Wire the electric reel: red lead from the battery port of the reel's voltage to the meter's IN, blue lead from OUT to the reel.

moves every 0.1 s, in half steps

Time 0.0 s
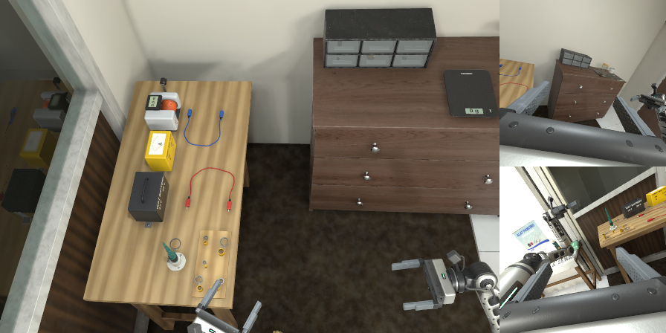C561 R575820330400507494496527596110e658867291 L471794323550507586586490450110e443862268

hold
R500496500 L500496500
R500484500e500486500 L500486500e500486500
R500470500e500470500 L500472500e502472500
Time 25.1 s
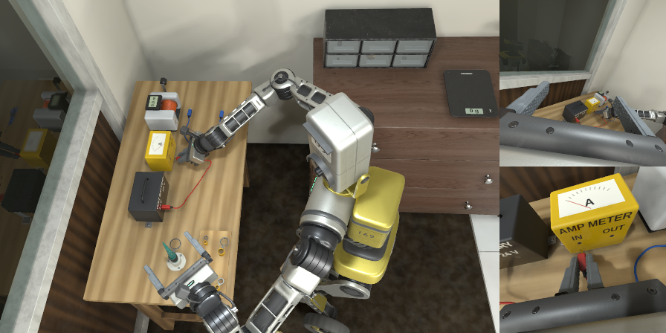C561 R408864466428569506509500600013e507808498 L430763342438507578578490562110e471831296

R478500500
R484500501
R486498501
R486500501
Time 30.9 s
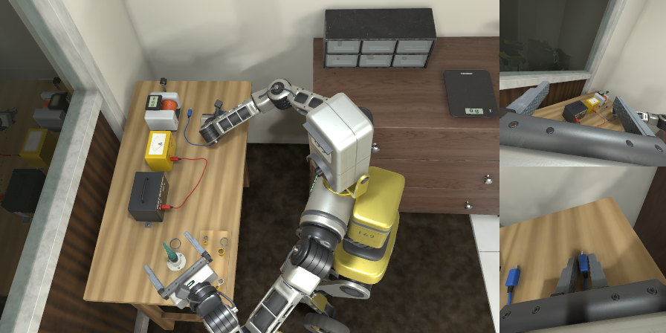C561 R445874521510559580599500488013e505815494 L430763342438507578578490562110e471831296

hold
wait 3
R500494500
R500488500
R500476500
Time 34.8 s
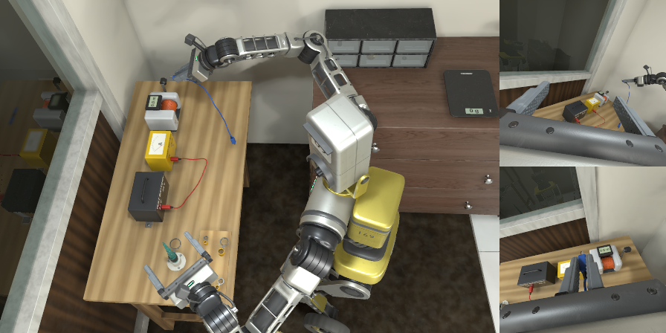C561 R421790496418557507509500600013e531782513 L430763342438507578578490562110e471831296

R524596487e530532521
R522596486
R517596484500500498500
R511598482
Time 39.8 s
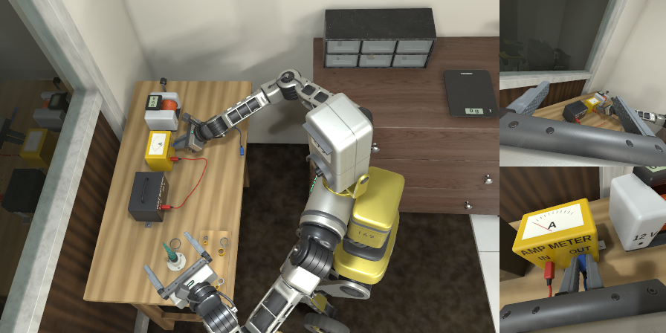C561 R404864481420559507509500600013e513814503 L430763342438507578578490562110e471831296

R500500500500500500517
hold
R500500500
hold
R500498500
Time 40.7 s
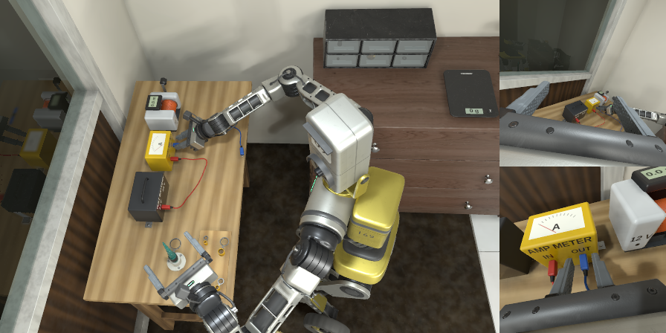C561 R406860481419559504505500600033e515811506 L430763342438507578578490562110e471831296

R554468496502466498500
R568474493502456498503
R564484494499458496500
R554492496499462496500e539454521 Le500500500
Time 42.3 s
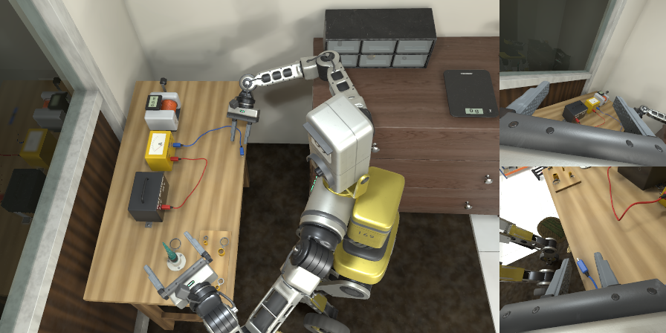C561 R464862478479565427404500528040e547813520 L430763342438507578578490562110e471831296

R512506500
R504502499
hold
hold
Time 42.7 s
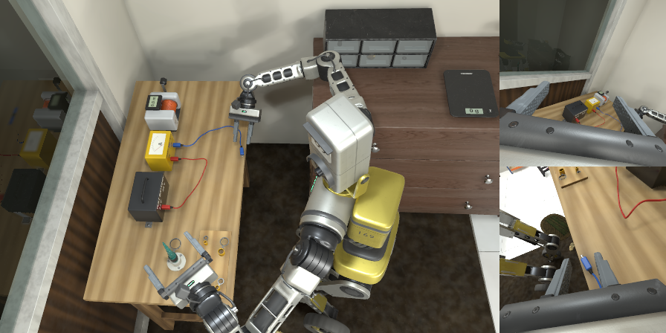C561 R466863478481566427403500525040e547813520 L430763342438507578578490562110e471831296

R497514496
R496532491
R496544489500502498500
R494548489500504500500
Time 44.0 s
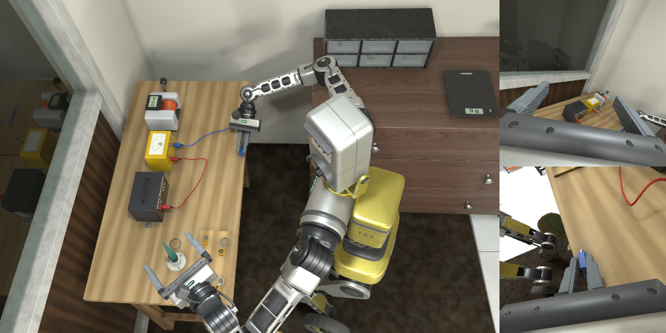C561 R465874475480566427404500527013e545818518 L430763342438507578578490562110e471831296

hold
R498492502500504500500
R493480505500508500500
R480466512500518500500
R465456521500530500500
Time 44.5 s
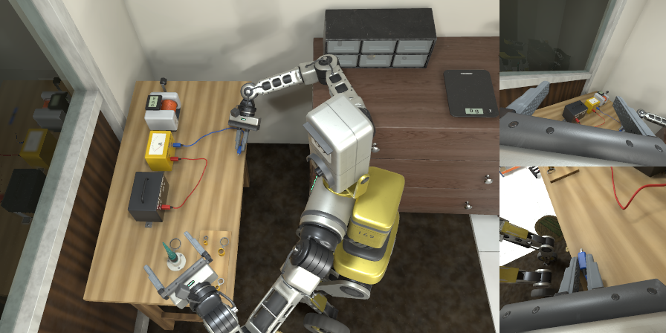C561 R463870476475566429406500534013e546816519 L430763342438507578578490562110e471831296

R447452531500546500500
R434454539500558500500e507472507
R429462544500562500500e503470506
R426472547500564500500
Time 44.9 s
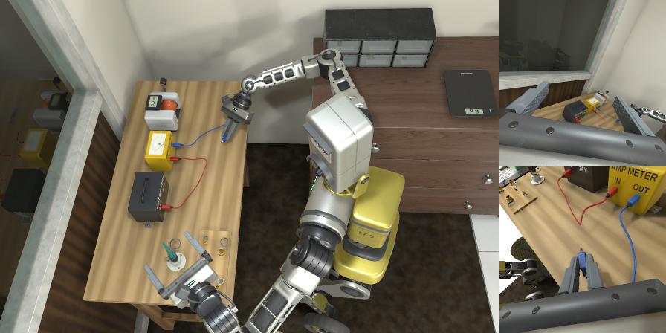C561 R449860485449566445427500568013e548810520 L430763342438507578578490562110e471831296

R424486547500564500500
R422496550500564500500
R424508547500562500500
R429516544500558500500
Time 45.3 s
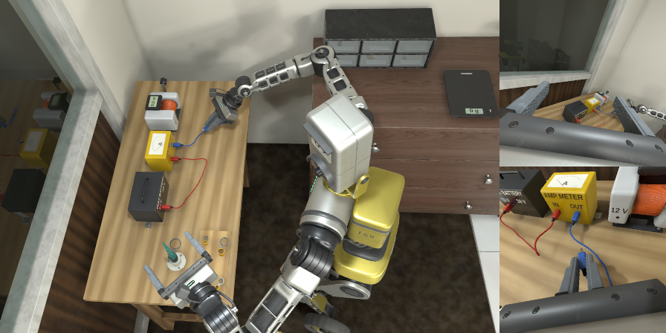C561 R432859495429566474466500594013e541806519 L430763342438507578578490562110e471831296

R433520542500554500500e443498481
R437522541500550500500e444518476
R450522534502540500500e451520477
R466518523502528500500
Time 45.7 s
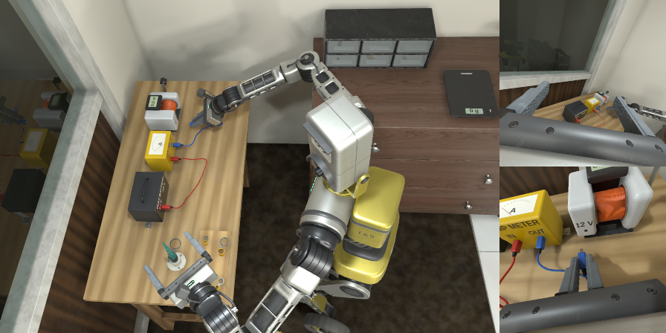C561 R419863503425566500501500600013e529807515 L430763342438507578578490562110e471831296

R482510514500516500500
hold
R500502500500502500500
hold
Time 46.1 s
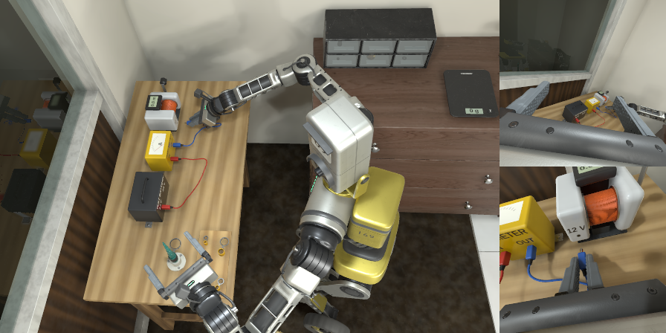C561 R417864505425565506508500600013e527809513 L430763342438507578578490562110e471831296

hold
hold
R492500502
R482500501
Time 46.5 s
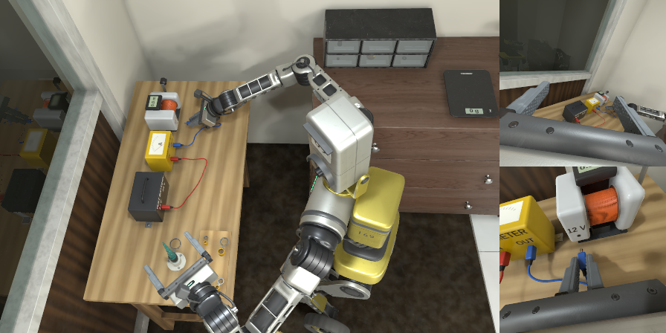C561 R416864505425566506509500600013e526809513 L430763342438507578578490562110e471831296

R472500501
R466500505
R472500503
R480500502
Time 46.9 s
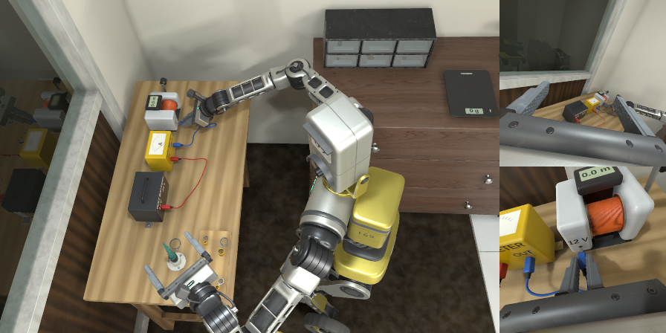C561 R410864505425566506508500600013e520809509 L430763342438507578578490562110e471831296

R484500501
R484500501
R484500503
R486500503
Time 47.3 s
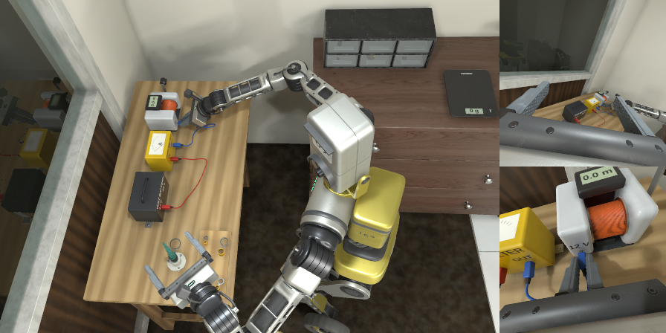C561 R408864506425566506508501600013e518809508 L430763342438507578578490562110e471831296

R486502503
hold
hold
R484500503
R480500502
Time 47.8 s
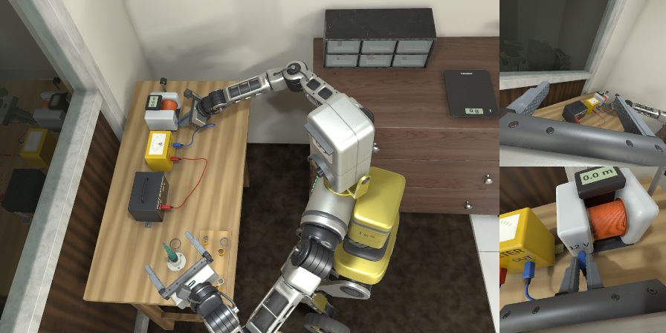C561 R407864506426566506508500600013e518809508 L430763342438507578578490562110e471831296

R476500503
R480500502
R478500502
hold
hold
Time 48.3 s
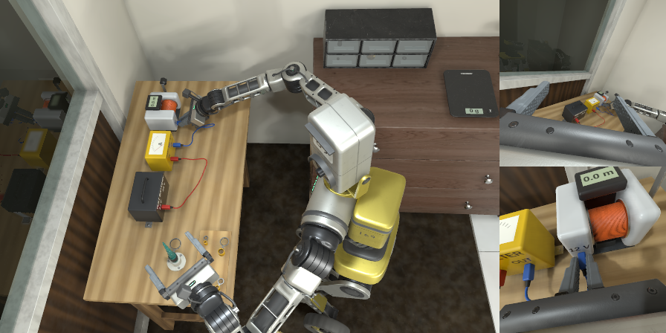C561 R407864506426567506508500600013e517810507 L431763342438506578578490562110e471831296

R492500502
R502500500
R504500499
hold
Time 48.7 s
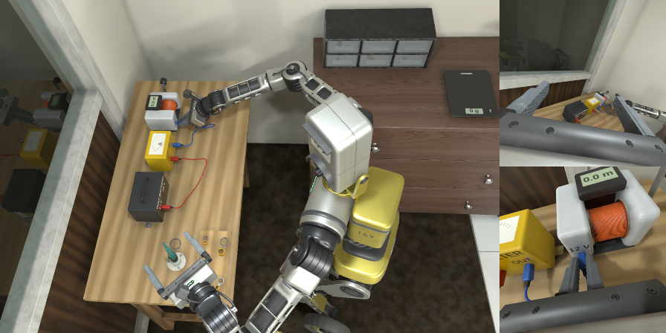C561 R407864506425566506509500600013e518810508 L430763342438507578578490562110e471831296

hold
hold
R502500500
R500500500500500500517
hold
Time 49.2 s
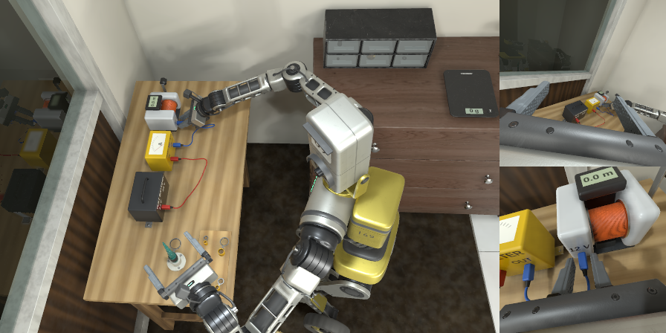C561 R407864506425565506509500600030e518810508 L430763342438507578578490562110e471831296

R500500500
hold
R500498500
R502490500
R508480498500500500503
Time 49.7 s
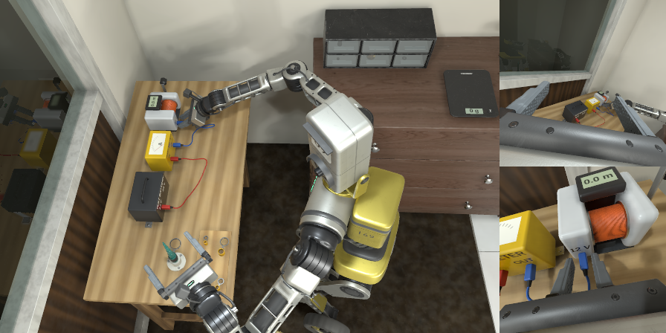C561 R407863506425565506509500600030e518809508 L430763342438507578578490562110e471831296

R516464497
R523448491500500502514
R531434484501500504500e533464524
R540426476501500506529
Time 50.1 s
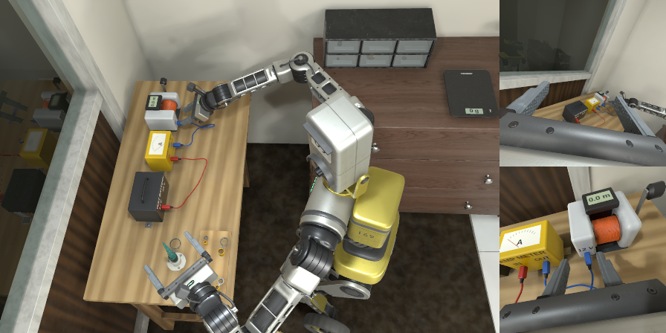C561 R413850503423564507509500600061e524804512 L430763342438507578578490562110e471831296

R548428472502500508500
R549436470500498508525
R547448470499498506500
R541460472501500506509
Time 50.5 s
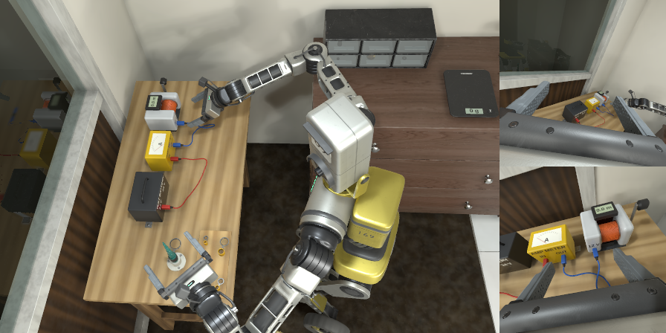C561 R424837496420559507508500600109e534799517 L430763342438507578578490562110e471831296

R529474480501500506500
R518486488
R509494494
hold
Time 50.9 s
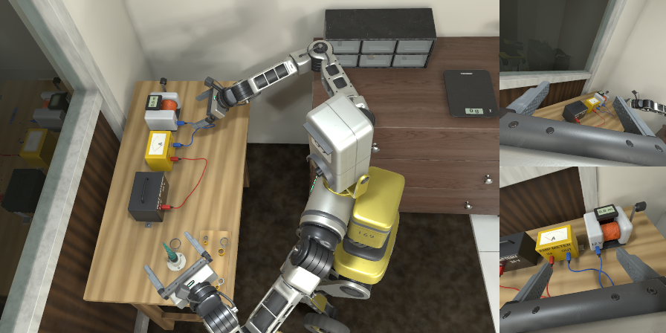C561 R427834494418557507508500600109e538799519 L430763342438507578578490562110e471831296

hold
hold
hold
hold
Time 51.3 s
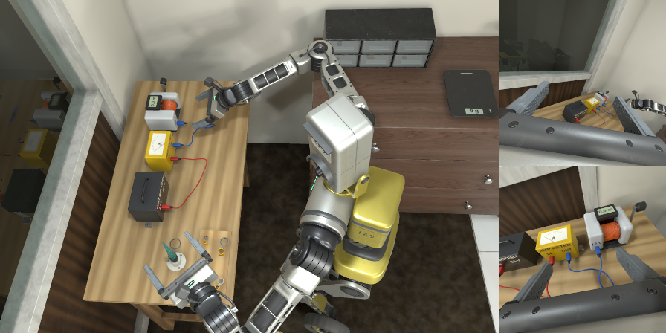C561 R427834494418557507508500600109e538799519 L430763342438507578578490562110e471831296

hold
hold
hold
hold
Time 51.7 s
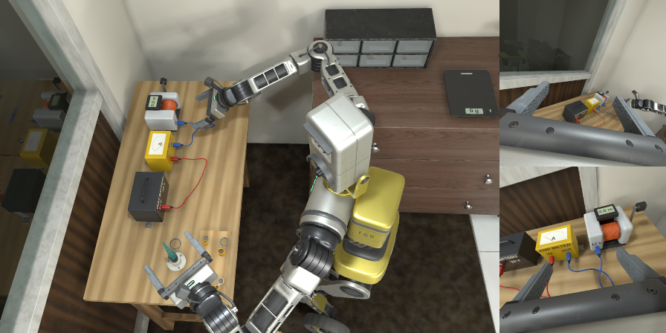C561 R427834494418558507508500600109e538799519 L430763342438507578578490562110e471831296

done
